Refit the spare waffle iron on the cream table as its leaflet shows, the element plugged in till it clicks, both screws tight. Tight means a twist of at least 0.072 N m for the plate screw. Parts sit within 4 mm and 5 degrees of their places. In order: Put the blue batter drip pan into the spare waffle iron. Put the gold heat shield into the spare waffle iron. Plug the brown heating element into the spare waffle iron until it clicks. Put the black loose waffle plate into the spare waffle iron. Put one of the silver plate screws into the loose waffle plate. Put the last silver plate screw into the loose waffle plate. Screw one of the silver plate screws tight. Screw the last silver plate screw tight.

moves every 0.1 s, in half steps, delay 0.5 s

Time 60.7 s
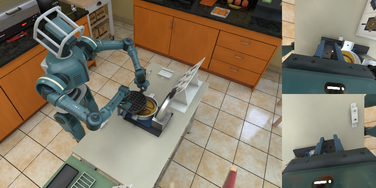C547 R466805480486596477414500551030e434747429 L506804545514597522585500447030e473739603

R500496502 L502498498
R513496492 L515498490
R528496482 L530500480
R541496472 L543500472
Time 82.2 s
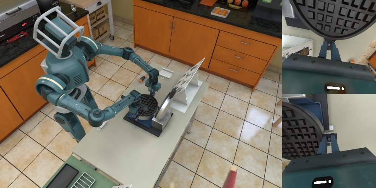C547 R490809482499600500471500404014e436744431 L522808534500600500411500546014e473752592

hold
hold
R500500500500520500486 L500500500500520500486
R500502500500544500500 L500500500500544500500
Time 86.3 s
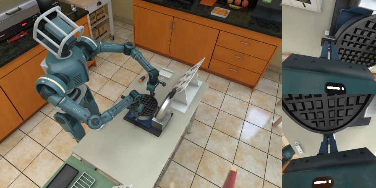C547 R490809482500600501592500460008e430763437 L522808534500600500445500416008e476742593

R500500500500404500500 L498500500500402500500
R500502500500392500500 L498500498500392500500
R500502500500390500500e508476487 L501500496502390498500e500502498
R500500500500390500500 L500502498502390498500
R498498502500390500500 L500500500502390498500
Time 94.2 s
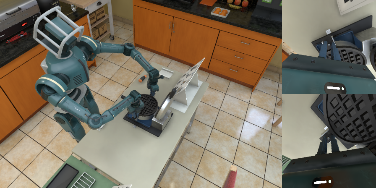C547 R490809482500600500580500559014e432758435 L522808534500600500545500411014e475744593

R498500502500390500500 L500500500500390500500
R498500500500390500500 L498500500500390498500
R500500498500390500500 L500500500502390498500
R500500500500390500500 L500500500502388500500e499506496
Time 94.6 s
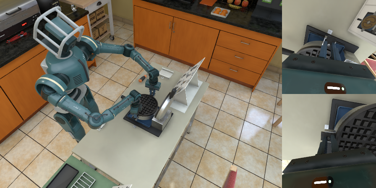C547 R490809482500600500509500600014e433754433 L522808534500600500596500473014e475746593

R502500500500390498500 L500500500502390498500
R500500500500390498500e505480495 L502498500502390498500
R500500500498390500500 L500500500500390498500
R500498500498390500500 L500500500500390498500
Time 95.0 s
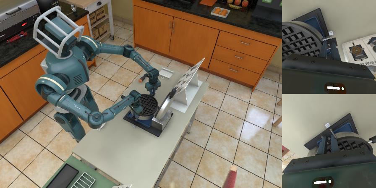C547 R490809482500600500432500574014e434751432 L522808534500600500584500554014e474747593

R500500502500388500500 L500500500500390498500
R500500500500388500500 L500500500502390498500e498508498
R498500502500390500500 L498500500502390500500
R498500502500390500500 L500500500500390498500
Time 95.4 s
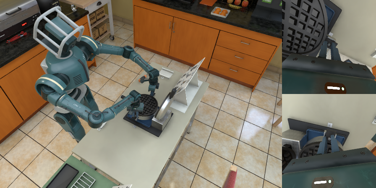C547 R490809482500600500400500499014e435747431 L522808534500600500516500599014e474749592

R500500500500390500500e504486499 L500502500500390498500
R500500498500390500500 L500500500502390498500
R500498500500390500500 L500500500502390498500e497508496
R498500502500398500500 L498500500500396498500
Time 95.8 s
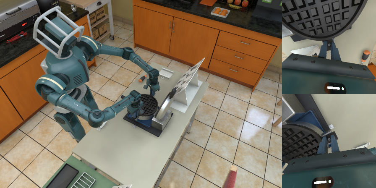C547 R490809482500600500434500425014e436745431 L522808534500600500438500578014e473752592

R500500500500436498500 L500500500500436500500
R502500500500476500500 L500500500500478500500
R502500498 L500500500
hold
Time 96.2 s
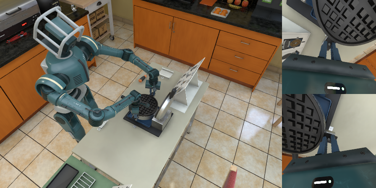C547 R490809482500600500511500401014e437742431 L522808534500600500400500506014e472755591

R500500500500504500486 L500500500500504500486
R500500500500520500500 L500500500500520500500
R500500500500542500500 L500500500500542500500
R500500500500572500500e498502498 L500500500500572502500
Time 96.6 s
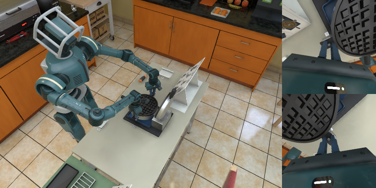C547 R490809482500600500549500413014e437741431 L522808534500600500406500467014e471756590

R500500500500598500500 L500500500500596502500
R500500500500608500500 L500500500498608502500
R500500500500610500500 L500500500498610502500e507484505
R500500500500610500500e498504498 L500500500498610502500
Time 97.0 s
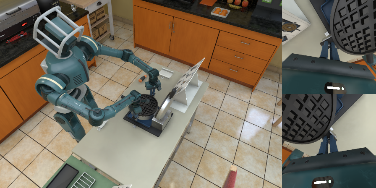C547 R490809482500600500539500408008e437742431 L522808534500600500403500478008e471756591

R500500500500610500500 L500500500498610502500
R500500502500610500500 L500500500500610502500
R500500502500610500500 L500500500500610502500
R502500502502610500500 L500500500500610502500
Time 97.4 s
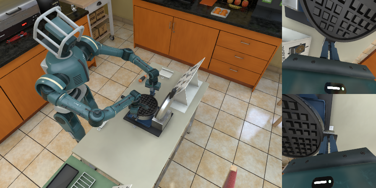C547 R490809482500600500468500405008e437743431 L522808534500600500412500548007e472754591

R502500502502612500500e496510501 L500500500500610502500e504484503
R502500502500612500500 L500500500498610502500
R502500502500610500500 L500500500498610502500
R502500502500610498500 L500500500500610502500
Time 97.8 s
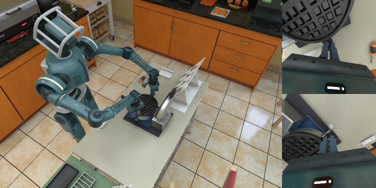C547 R490809482500600500408500460008e436745431 L522808534500600500477500597007e473751592

R504498501502610498500e496510501 L500500502500610502500
R504498501502610498500 L500500502500612502500
R504498501502610500500 L500500502500610502500
R504498501500610500500 L500500502498610502500e504486501
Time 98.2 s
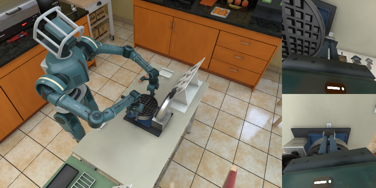C547 R490809482499600500409499542008e435748431 L522808534500600499557500582007e474748593

R504498499500610498500 L500500502498610502500
R504498499500610498500 L500500502500610500500
R504498499500612498500e497514504 L500500502500610500500
R506498499500612498500 L502500502500610502500
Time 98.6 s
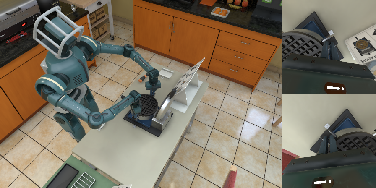C547 R490809482500600500470500595008e434751432 L522808534500600500599500512007e474747593

R506498499502610498500 L502500502500610502500
R504498499502610498500 L502500502500610502500e500490502
R504498497500610498500 L502500502498610500500
R504498497500610500500e495514509 L502500500498610500500
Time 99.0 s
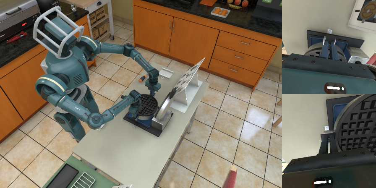C547 R490809482499600500551501586008e433755434 L522808534500600500576500435007e475745593

R504498497500604500500 L502500500500602500500
R504498497500564500500 L502500500500564500500
R504498497500522498500 L502500500500524500500
hold
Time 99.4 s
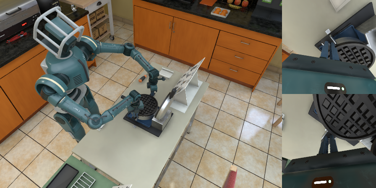C547 R490809482500600500598500520008e432759435 L522808534500600500502500400007e475743593

hold
R500500500500500500500
hold
hold
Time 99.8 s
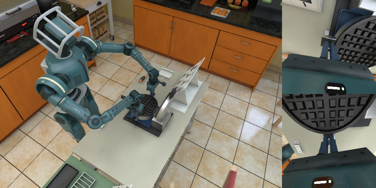C547 R490809482499600501592501461008e430763437 L522808534500600500446500416007e476742593

hold
R502500498498480500510 L502500500500480500510
R504498497498456500506 L502500500500456500507
R502498500500426500500 L500500500500426498500
R500500500500402500500 L498502500502402498500
R500500500500392498500 L500500500502392498500
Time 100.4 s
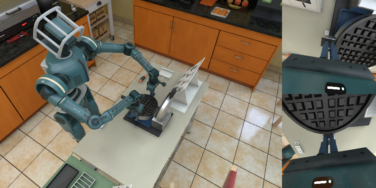C547 R490809482500600501592500460008e430763437 L522808534500600500445500416007e476742593

R500500500500390500500e508476487 L500500498500390498500e500504498
R500500500500390500500 L500500500500390498500
R498500502500390500500 L500500500502390500500
R498500502500390500500 L500500500502390500500
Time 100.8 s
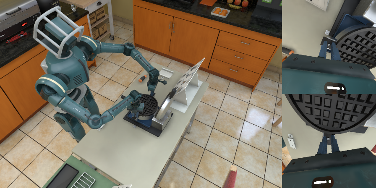C547 R490809482499600500600501492014e431761437 L522808534500600500474500403014e475743593

R500500498498390500500 L500500500500390498500
R502500498498390500500e507478493 L500502500500390498500e498504502
R500500500500390500500 L500500500502388498500
R500500502500390500500 L500500500502390500500
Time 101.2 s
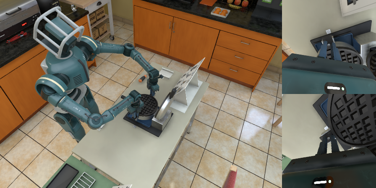C547 R490809482500600500574500568014e433757434 L522808534500600500554499416014e475745593

R500500500500390500500 L498500500500390500500
R500500500500390500500 L500500500500390498500
R500500500500390500500e505480495 L500500500502390498500e498506498
R500500500500388500500 L500500498502390500500
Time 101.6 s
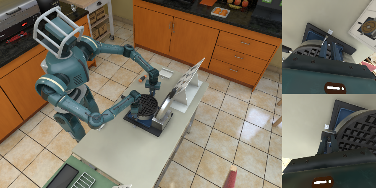C547 R490809482500600500499500600014e434753433 L522808534500600500599500483014e474747593

R500500498500390500500 L500500500502390498500
R500500500500390500500 L500502502502390498500
R500500500500390498500 L500500500500390498500
R500502500500390498500 L500500498500388498500e498506498
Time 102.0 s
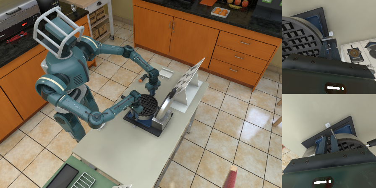C547 R490809482500600500425500566014e435750432 L522808534500600500578500562014e474749593

R500500500500390500500 L500500500500390498500
R500502500500388500500e506484501 L500500500500390498500
R500502500500388500500 L500502500502390500500
R500502500500390500500 L500500500502390500500
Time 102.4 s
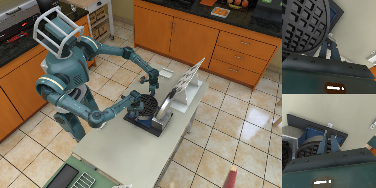C547 R490809482500600500401500489014e436747431 L522808534500600500506500600014e473751592

R502502500500390498500 L500502500502390498500
R502502500500390498500 L500502500502390498500
R500502500500398500500 L500500500500398498500e497510496
R500502500500436500500 L500502500500436498500
